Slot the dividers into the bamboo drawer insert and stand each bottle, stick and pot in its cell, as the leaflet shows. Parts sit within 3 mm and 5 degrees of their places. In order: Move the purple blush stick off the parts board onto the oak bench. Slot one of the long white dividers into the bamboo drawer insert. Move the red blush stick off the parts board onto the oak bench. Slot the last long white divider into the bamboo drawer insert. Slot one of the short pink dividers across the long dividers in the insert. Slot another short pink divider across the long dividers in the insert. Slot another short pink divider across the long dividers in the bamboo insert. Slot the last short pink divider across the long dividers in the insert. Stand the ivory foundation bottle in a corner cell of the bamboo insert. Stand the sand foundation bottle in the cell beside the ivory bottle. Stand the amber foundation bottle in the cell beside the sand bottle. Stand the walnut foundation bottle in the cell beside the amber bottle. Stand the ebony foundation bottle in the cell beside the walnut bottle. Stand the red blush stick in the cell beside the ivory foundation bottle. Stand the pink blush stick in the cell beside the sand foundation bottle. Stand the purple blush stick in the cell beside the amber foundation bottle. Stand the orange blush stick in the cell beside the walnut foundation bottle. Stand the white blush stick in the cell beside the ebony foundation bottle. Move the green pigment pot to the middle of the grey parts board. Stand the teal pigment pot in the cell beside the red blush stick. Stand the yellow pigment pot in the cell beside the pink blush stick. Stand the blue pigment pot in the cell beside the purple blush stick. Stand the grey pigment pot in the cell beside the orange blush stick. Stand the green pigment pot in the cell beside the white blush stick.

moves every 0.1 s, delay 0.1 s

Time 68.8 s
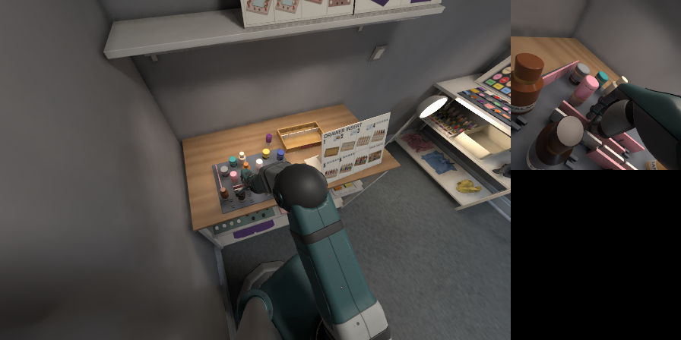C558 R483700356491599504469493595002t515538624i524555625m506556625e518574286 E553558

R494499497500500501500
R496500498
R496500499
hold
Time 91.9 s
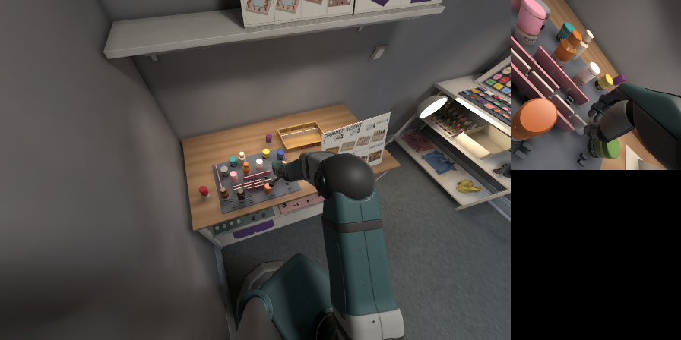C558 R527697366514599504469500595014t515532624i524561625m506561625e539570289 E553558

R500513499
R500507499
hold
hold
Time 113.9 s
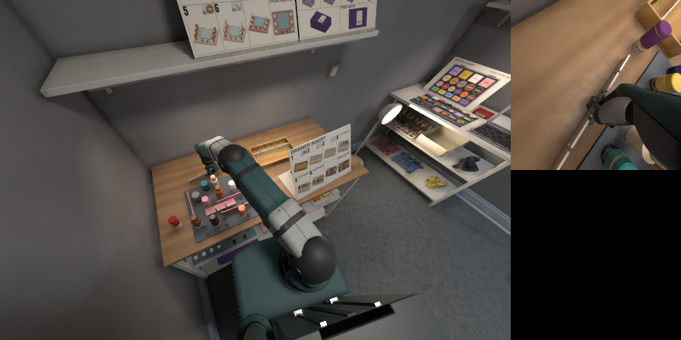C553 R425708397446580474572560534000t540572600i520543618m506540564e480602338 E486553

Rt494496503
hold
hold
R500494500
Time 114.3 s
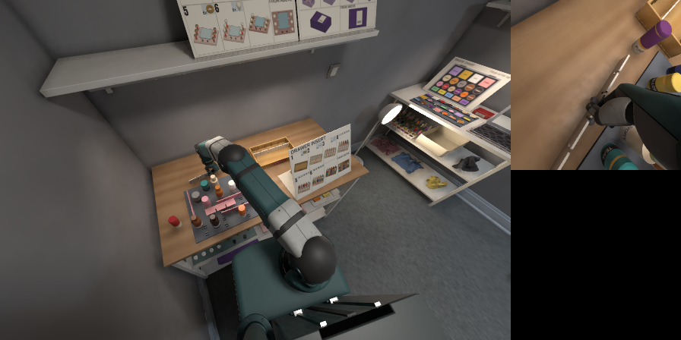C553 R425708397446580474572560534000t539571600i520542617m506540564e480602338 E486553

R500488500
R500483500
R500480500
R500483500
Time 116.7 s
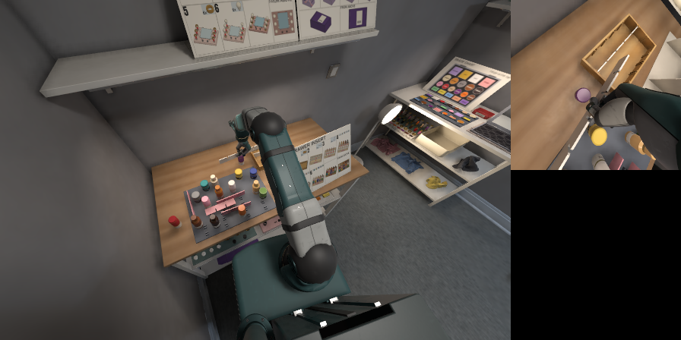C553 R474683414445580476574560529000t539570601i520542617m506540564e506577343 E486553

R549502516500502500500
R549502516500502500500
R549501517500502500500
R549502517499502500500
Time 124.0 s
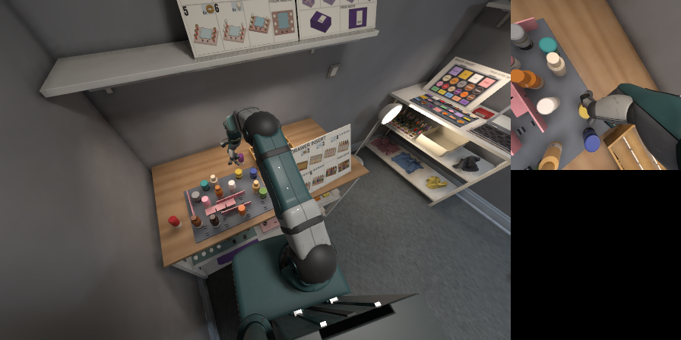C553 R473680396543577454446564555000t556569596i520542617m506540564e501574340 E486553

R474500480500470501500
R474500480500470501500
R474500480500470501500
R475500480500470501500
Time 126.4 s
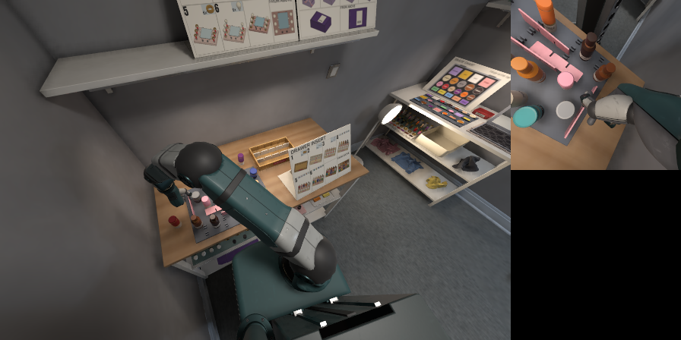C553 R408684349481580557526560424000t556569596i520542617m506540564e469570307 E486553

R500512499500499501500
R501506500
R500501500500500500500
R500500500
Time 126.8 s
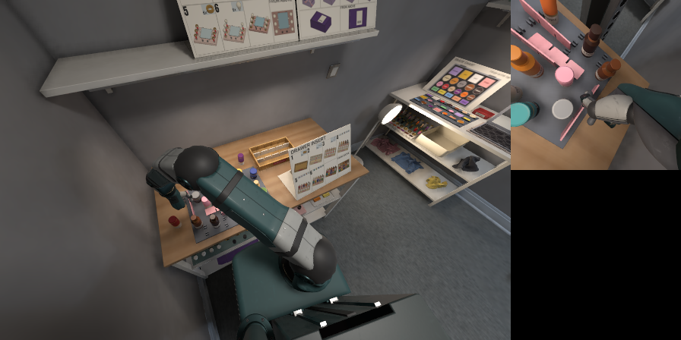C553 R407689349479580557527560425000t556569596i520542617m506540564e467573307 E486553

hold
hold
R501509500
R501519500
R501527500
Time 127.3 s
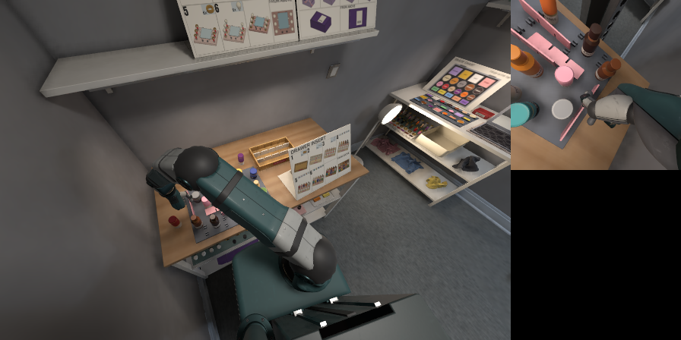C553 R407690349480580557527560425000t556569596i520542617m506540564e466574307 E486553

R500529500
R500526500
R501520500
R502514501
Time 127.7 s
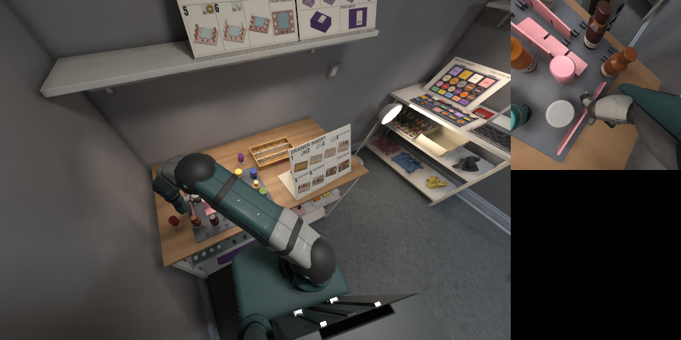C553 R407702349480580557527560425000t556569596i520542617m506540564e463582309 E486553

R503509502500501500500
R503505501
hold
hold
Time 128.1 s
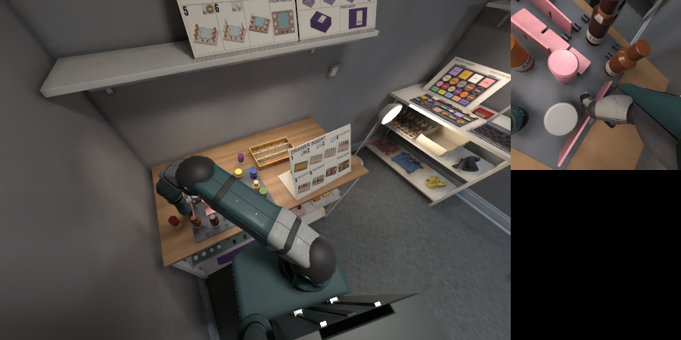C553 R408707349480580557527560424000t556569596i520542617m506540564e462585310 E486553

hold
Rt491506499
hold
Rt491505499
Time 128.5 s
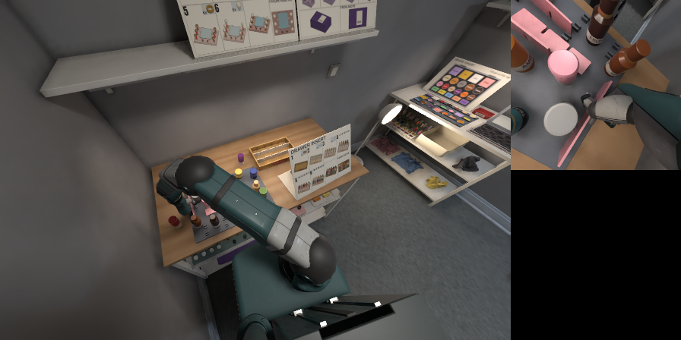C553 R408707349480580557527560424000t551572596i520542617m506540564e462585310 E486553

Rt494502500
Rt494501501
Rt494500501
Rt494500501
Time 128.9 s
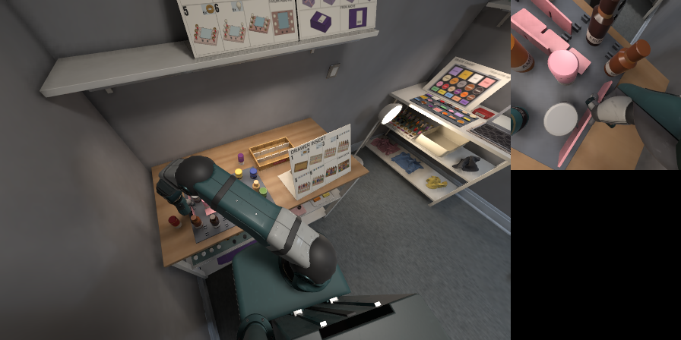C553 R408707349480580557527560425000t543575596i520542617m506540564e462585310 E486553

Rt494499502
Rt494498502
Rt494497503
Rt495497503
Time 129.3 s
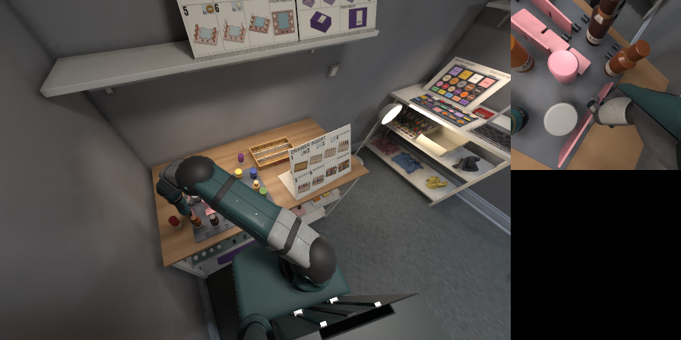C553 R408707349480580557527560424000t539574597i520542617m506540564e462585310 E486553

hold
R500499500t497498502
R500494500
R500489500
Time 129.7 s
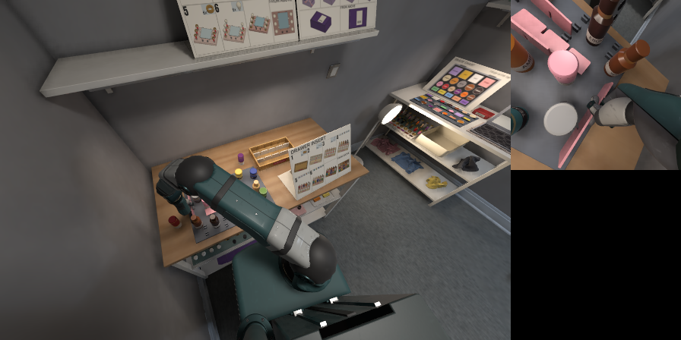C553 R408706349480580557527560424000t540573597i520542617m506540564e462585310 E486553

R501484500
R501481500
R500483500
R500488500
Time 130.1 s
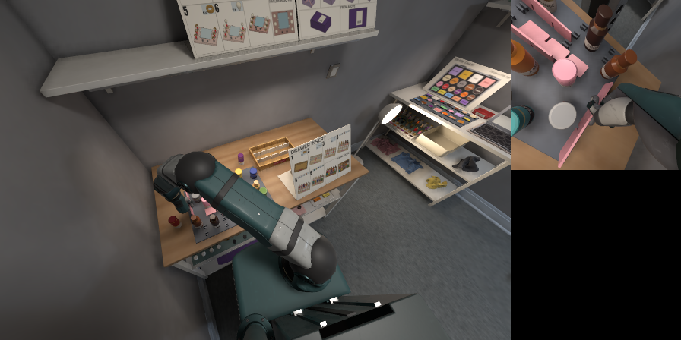C553 R408699349480580557527560425000t540573597i520542617m506540564e464580309 E486553

R500493500
R500495500
hold
hold
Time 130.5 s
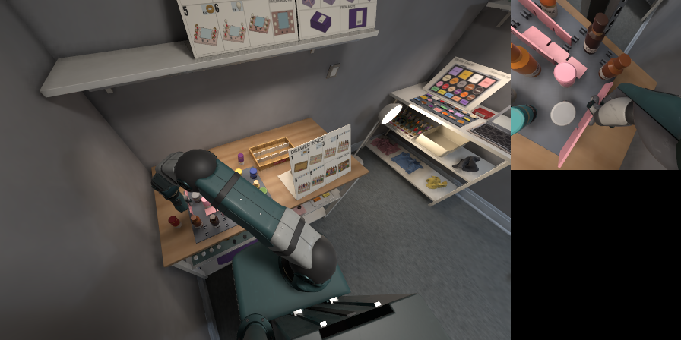C553 R408696349480580557527560425000t540573597i520542617m506540564e465578308 E486553

hold
R501489500
R501476499
R504462497
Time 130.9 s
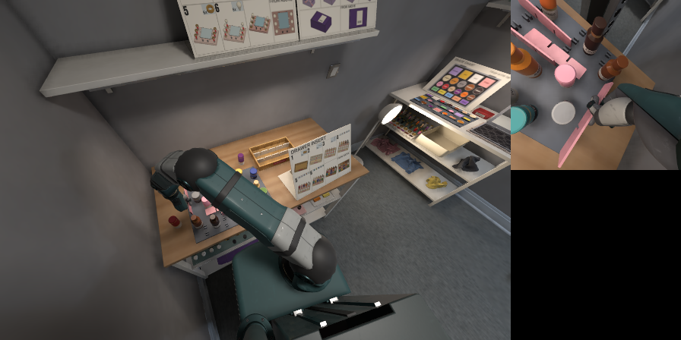C553 R409693349480580557527560425000t540573597i520542617m506540564e466576308 E486553

R507454495
R512451493
R515450491500500500500
R517451490
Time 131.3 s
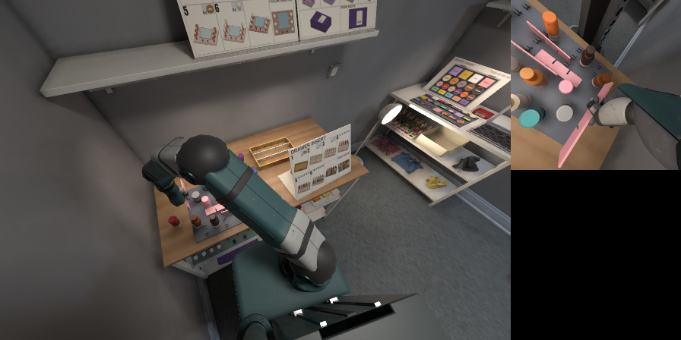C553 R412673347480580557526560425000t540573597i520542617m506540564e473563304 E486553

R518452489
R519453488
R519453488
R518454489500499499500
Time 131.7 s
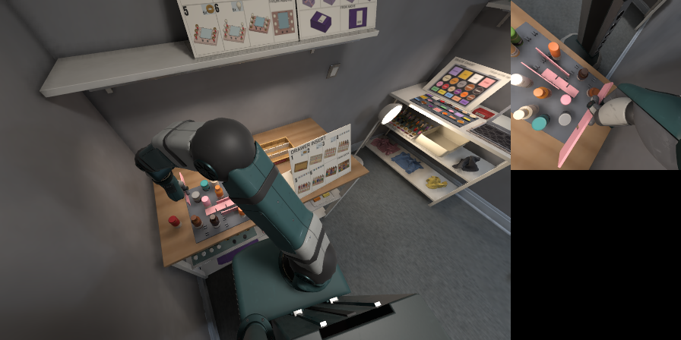C553 R420652342480580557526560425000t540573597i520542617m506540564e485549297 E486553

R517456490
R513466492
R509477495
R504489498
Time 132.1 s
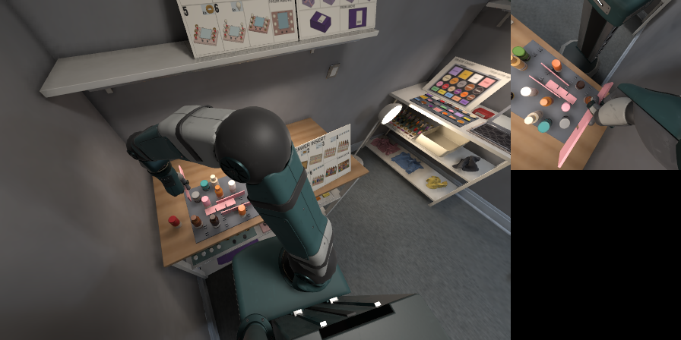C553 R427635337479580557527560425000t540573597i520542617m506540564e497540290 E486553

hold
R500500500500500500500
hold
hold
B499500496
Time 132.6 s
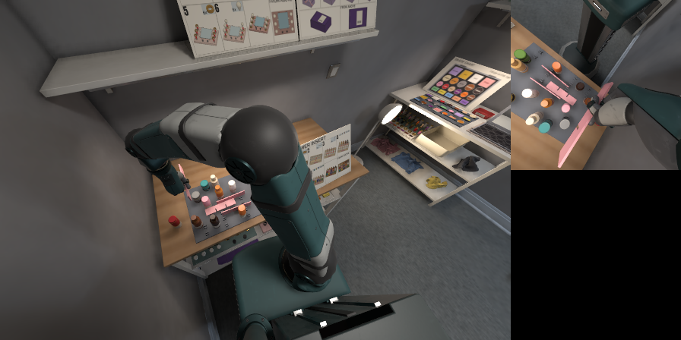C553 R428634337479580556528560425000t540573597i520542617m506540564e499539289 E486553

B498500489
B496500479
B494500471
B492500464
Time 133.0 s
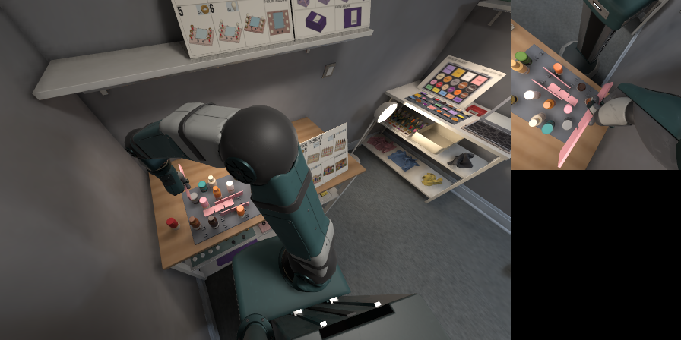C553 R427634337479580556528560425000t540573597i520542617m506540564e499539289 E486553

R500500501 B491500457
B490500450
R501500501 B488501443
B487501437
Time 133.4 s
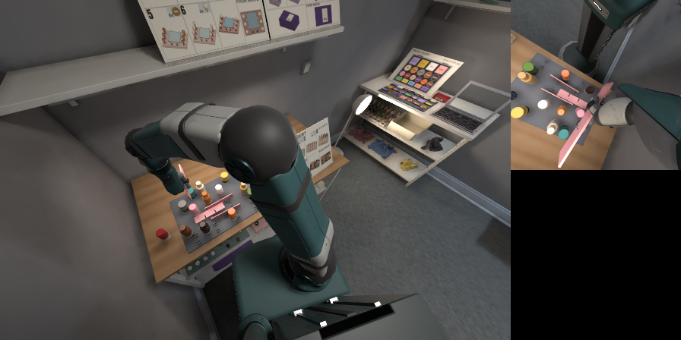C553 R427634337479580556527560425000t540573597i520542617m506540564e498539289 E486553

B486501433
B485501429
B484501424
R501499500 B484501421
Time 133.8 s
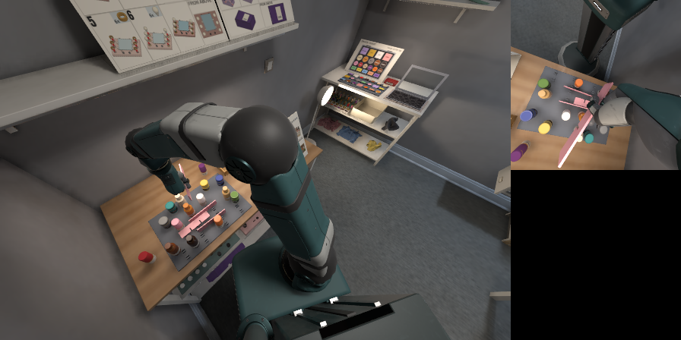C553 R428634337479580556528560425000t540573597i520542617m506540564e499539289 E486553

B483501419
B483501418
B482502416
R500500500 B483502418
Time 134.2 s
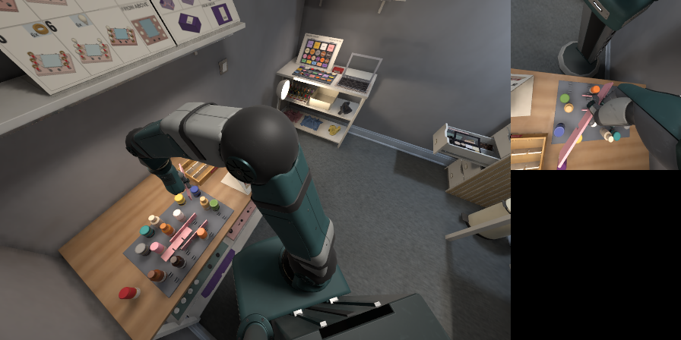C553 R428634337479580556528560425000t540573597i520542617m506540564e499539289 E486553

R500500500500501500500 B483501419
B484501422
B484501424
B485501427
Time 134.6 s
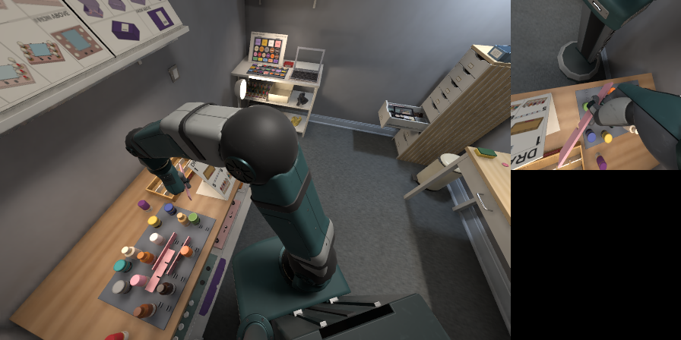C553 R428634337480580557527560425000t540573597i520542617m506540564e499539289 E486553

B486501432
B487501437
B488501442
B489501449
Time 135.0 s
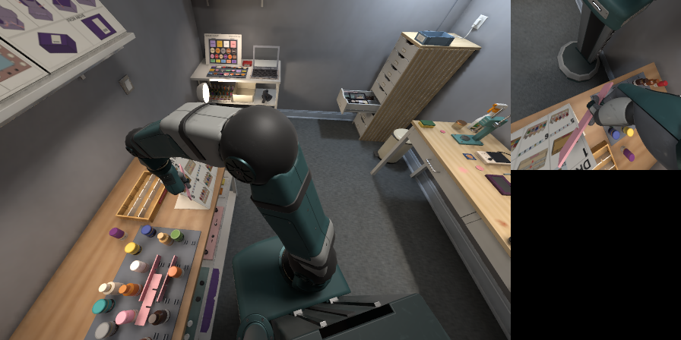C553 R428634337480580557527560425000t540573597i520542617m506540564e499539289 E486553

B490501456
R499500499 B492501464
B494501471
B496501479
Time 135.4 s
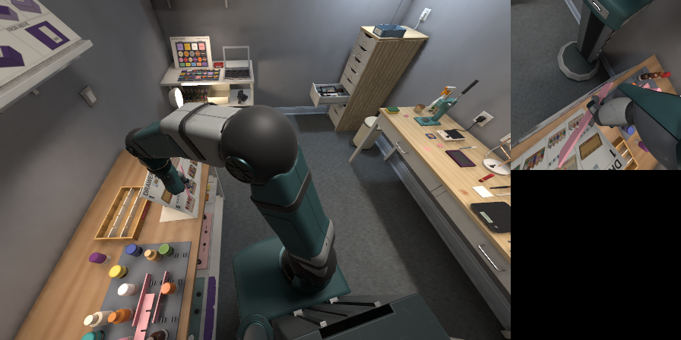C553 R428634337480580557527560425000t540573597i520542617m506540564e498539289 E486553

R500500500500499500500 B498501487
B500501494
B506501499
B516501500
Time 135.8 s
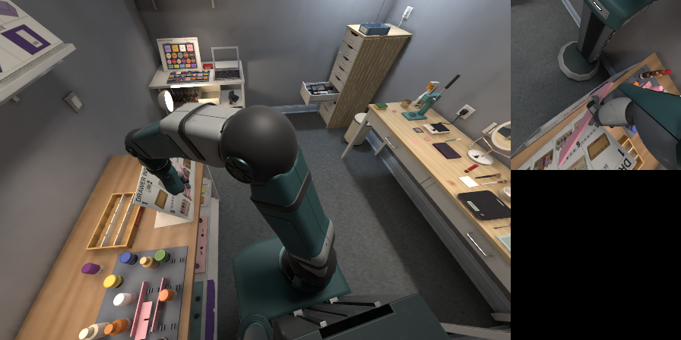C553 R427634337479580556528560425000t540573597i520542617m506540564e498539289 E486553

B528500498
B539500495
B548500496
B555500497
